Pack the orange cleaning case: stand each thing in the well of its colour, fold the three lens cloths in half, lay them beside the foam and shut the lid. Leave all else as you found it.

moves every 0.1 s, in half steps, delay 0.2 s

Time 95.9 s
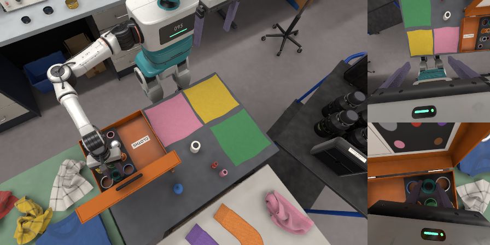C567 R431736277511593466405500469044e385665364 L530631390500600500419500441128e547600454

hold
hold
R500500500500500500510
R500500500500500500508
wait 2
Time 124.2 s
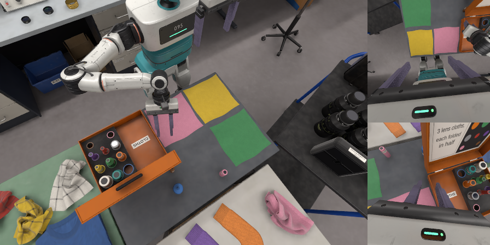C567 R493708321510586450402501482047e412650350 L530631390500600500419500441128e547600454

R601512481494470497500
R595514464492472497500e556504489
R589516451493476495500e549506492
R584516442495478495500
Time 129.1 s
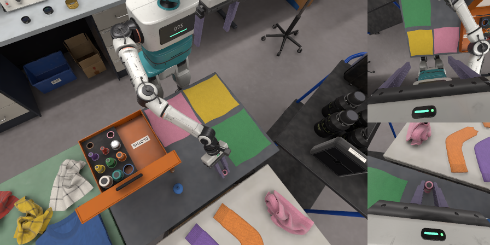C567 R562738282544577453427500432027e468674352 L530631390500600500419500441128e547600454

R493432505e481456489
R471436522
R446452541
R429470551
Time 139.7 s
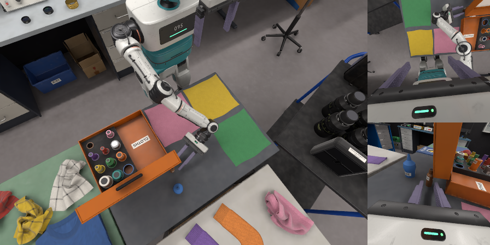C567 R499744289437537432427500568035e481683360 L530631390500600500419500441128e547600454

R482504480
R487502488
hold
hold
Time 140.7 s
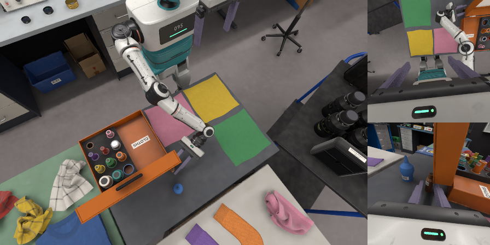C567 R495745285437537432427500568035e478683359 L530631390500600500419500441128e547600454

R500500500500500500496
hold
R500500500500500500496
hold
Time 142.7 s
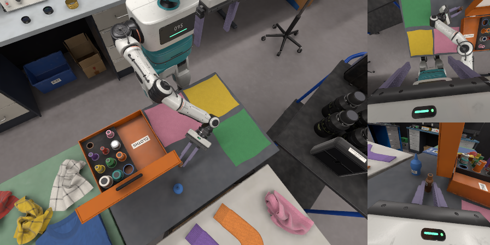C567 R507742295445537425420500559024e481679360 L530631390500600500419500441128e547600454

R510498544500482500500
R509498539500484500500
R508498535500486500500
R507504527500488502500
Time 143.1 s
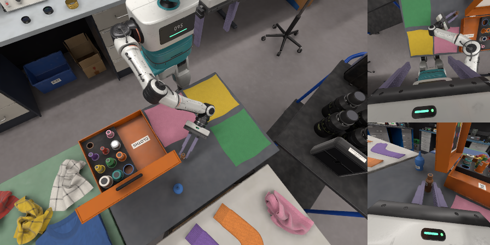C567 R510742304457537418411501546024e476674356 L530631390500600500419500441128e547600454

R504510519500492502500
R503514510
R501514504
R502514502
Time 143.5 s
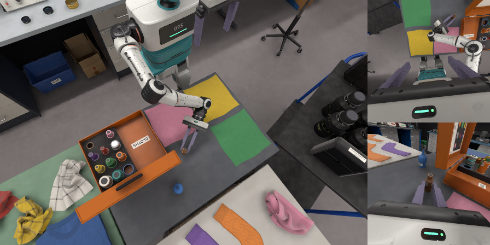C567 R511743311465537414407500538024e476673356 L530631390500600500419500441128e547600454

hold
hold
R502512502506498499500
hold
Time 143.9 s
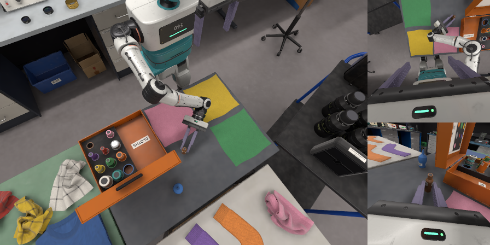C567 R511743311464535413408500538024e476674356 L530631391500600500419500441128e547600454

hold
R502512502504498499518
hold
hold
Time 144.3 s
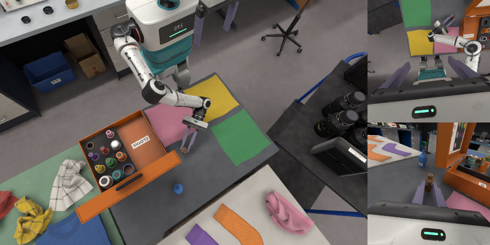C567 R511743311465536413407501538024e476674356 L530631391500600500419500441128e547600454

R502512502504500501500
hold
hold
hold
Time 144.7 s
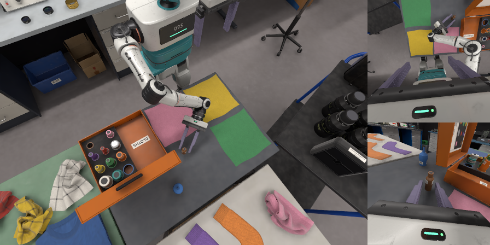C567 R511745311466537414407500537042e476674356 L530631390500600500419500441128e547600454

hold
R499496496515500494500
R499492494530500488500
R497490494534500486500
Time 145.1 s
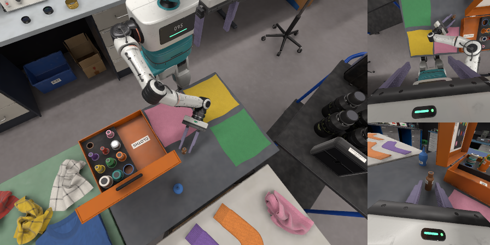C567 R511745311465537414407500537042e476674356 L530631390500600500419500441128e547600454

R499492496534500486500
R501492496534500486500
R500492498534500486500
R498494500534500486500
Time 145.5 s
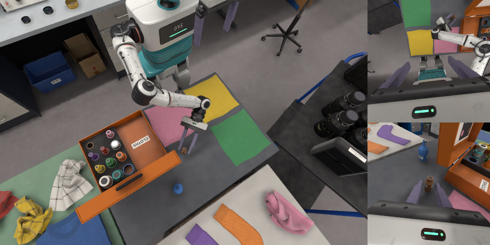C567 R511743310470560425407500537042e465667350 L530631390500600500419500441128e547600454

R498494498534500486500
R500496500534500488500
R500496500534500488500
R500496500534500486500
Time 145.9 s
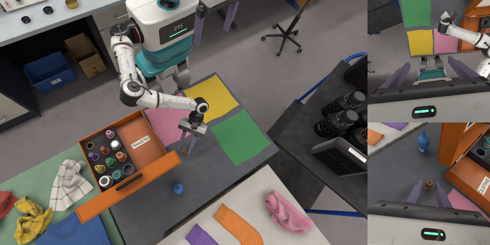C567 R511741310478580444407500537042e455663346 L530631390500600500419500441128e547600454

R500496500532500486500
R500498502519500492500
hold
R500500500
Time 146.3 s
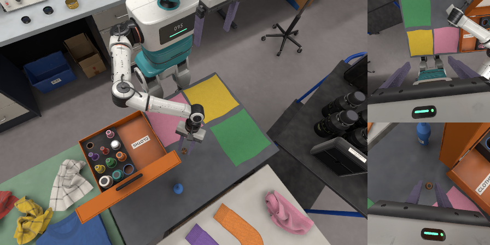C567 R511740310487594468407500537042e447663345 L530631390500600500419500441128e547600454

hold
hold
R502506502
R502510502500500500496
R502508502
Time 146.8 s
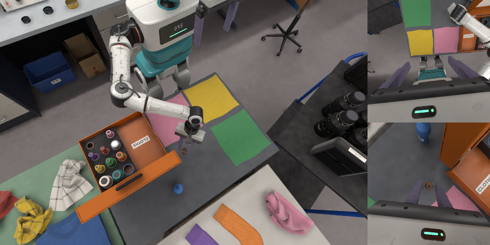C567 R511740310487594468407500537042e447663345 L530631390500600500419500441128e547600454

hold
R500500500500500500496
hold
R500500500500500500496
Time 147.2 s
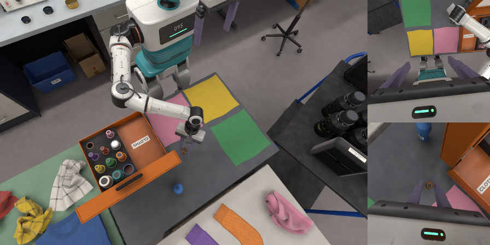C567 R511741310487594468407500537038e447663345 L530631390500600500419500441128e547600454

hold
R500500500500500500496
hold
R500500500500500500496
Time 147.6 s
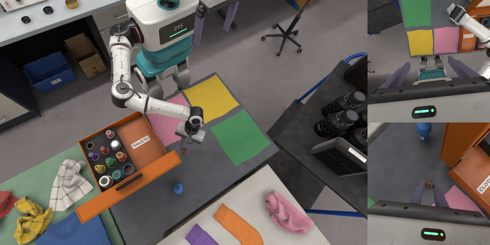C567 R511741310487594468407500537026e447663345 L530631390500600500419500441128e547600454

hold
R500500500500500500496
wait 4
R500480500
R500456500
R500436500
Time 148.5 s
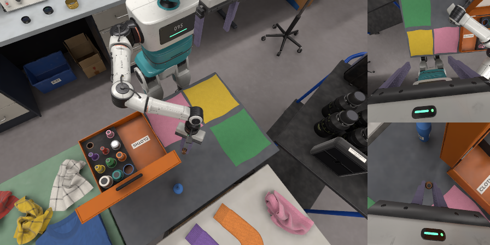C567 R511741310487594468407500537024e447663345 L530631390500600500419500441128e547600454

R494428501500502500500
R474428513500506500500
R452434524500510500500
R431452535500514500500
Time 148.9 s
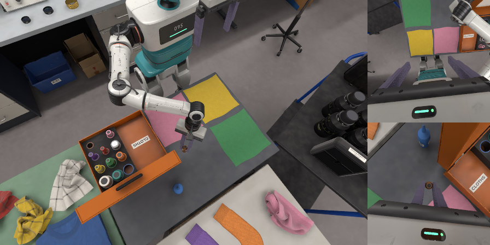C567 R510729310487594468407500537024e446658345 L530631390500600500419500441128e547600454

R418470542502516500500
R411478545502518502500
R409482545502518502500
R406482538502518502500
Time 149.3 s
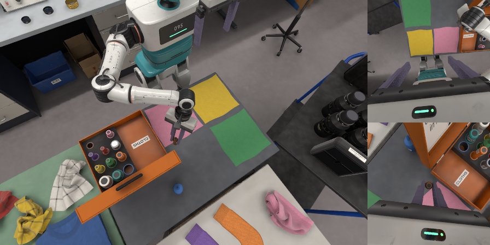C567 R497718317485594469411501546024e432653345 L530631390500600500419500441128e547600454

R405484532502518500500e419496520
R402486526502518500500
R401490519502516502500
R400492509502516502500
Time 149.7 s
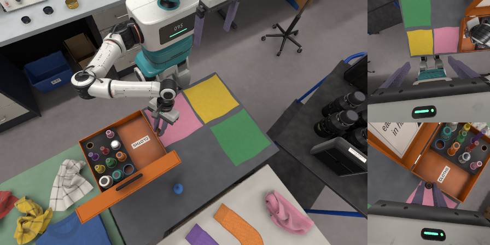C567 R477714326481594471418501557024e414652349 L530631390500600500419500441128e547600454

R399494501500516502500
R398496497500514502500
R400496495502514502500
R400494493500514500500
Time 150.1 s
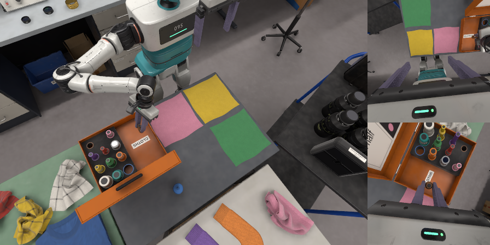C567 R455712328478594474425501566024e396656356 L530631390500600500419500441128e547600454

R400496491500514500500
R401498489500512502500
R401498485500512502500
R402500481500512502500
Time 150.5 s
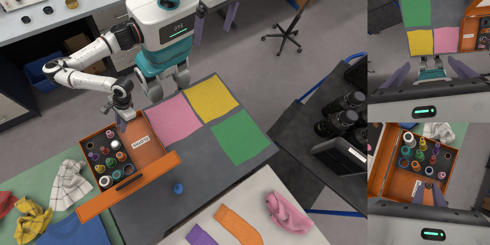C567 R433711327476594477432501574024e380663368 L530631390500600500419500441128e547600454

R404506475500510502500
R407510468500508502500e477524539
R410514464500506502500e482522532
R418526463498504500500e484516530
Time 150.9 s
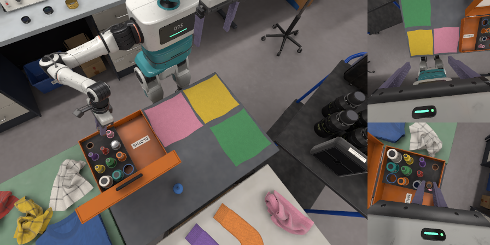C567 R411711323473594479439500579024e371668380 L530631390500600500419500441128e547600454

R428540466498504500500e486516528
R454554478
R483562490
R496558497
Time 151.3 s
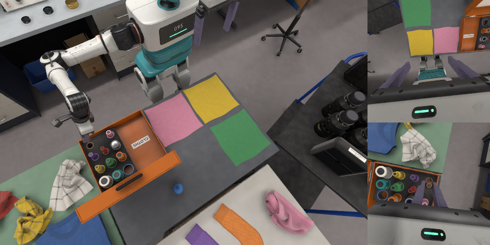C567 R393717316473594481442500582024e367672387 L530631390500600500419500441128e547600454

R502544500
R502524500
hold
hold
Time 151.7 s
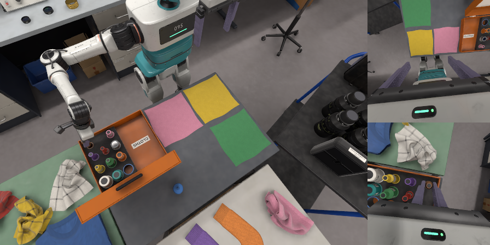C567 R390729314472594480442500582024e366673389 L530631390500600500419500441128e547600454

hold
hold
R500506502
R499512504
R500518502
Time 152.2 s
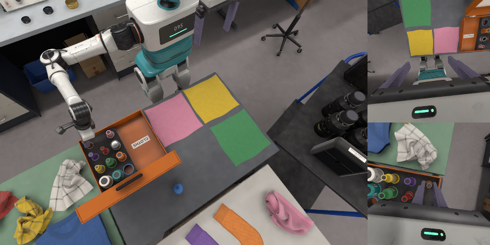C567 R390730314472594480442500582024e366673389 L530631390500600500419500441128e547600454

R500522500
R500524500
R500524500
R500522500
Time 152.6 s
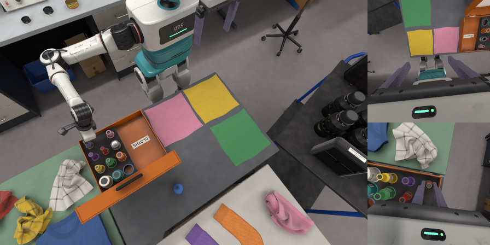C567 R390734315472594480442500582024e366673390 L530631390500600500419500441128e547600454

R500522500
R500514500
hold
hold
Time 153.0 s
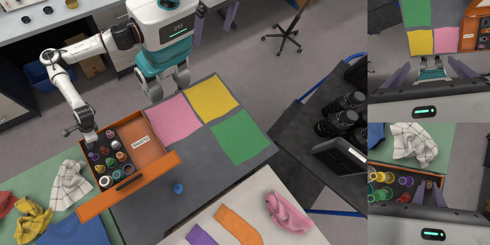C567 R390739315472594480442500582024e366672389 L530631390500600500419500441128e547600454

R500500500500500500510
R500500500500500500508
hold
hold
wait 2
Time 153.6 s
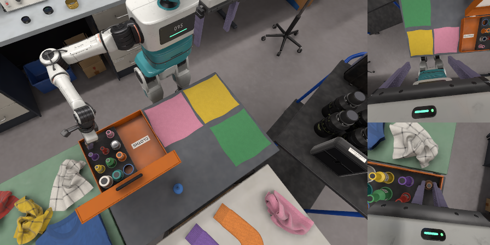C567 R390739315472594480442500582034e366672390 L530631390500600500419500441128e547600454

hold
hold
R500478500
R500456500
R500436500e503506496
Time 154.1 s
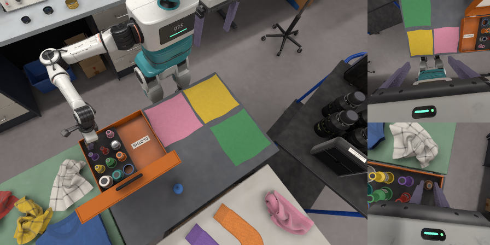C567 R390739315472594480442500582032e366672390 L530631390500600500419500441128e547600454

R504424501500500502503e505506491
R522422503497498504500
R544428506497494506508
R570454507495490507500
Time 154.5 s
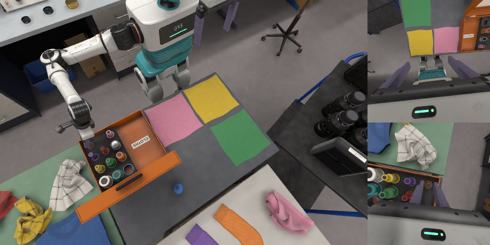C567 R390726315472594480442500582032e366673389 L530631390500600500419500441128e547600454

R590480510491488509505
R597492511491488509500
R597494513491486509506
R597494513491486509500
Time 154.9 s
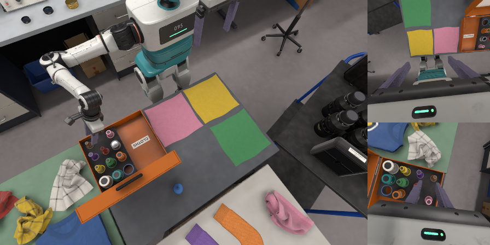C567 R405716316469591473437501577045e370670382 L530631390500600500419500441128e547600454

R599494513491486509505
R599492511491486509500
R599494511491486509504e577464435
R600494509491488509500e587462437
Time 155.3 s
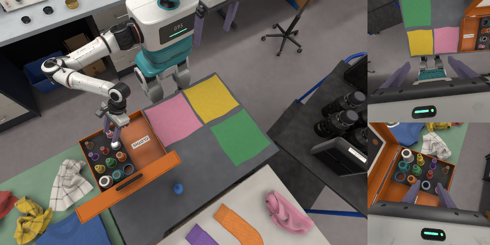C567 R429714319465586462428502569056e383662365 L530631390500600500419500441128e547600454

R598494505491488509503e594472442
R600500503491488509500e606474447
R601504499489488509500e616458459
R601506495487490508500e623442472
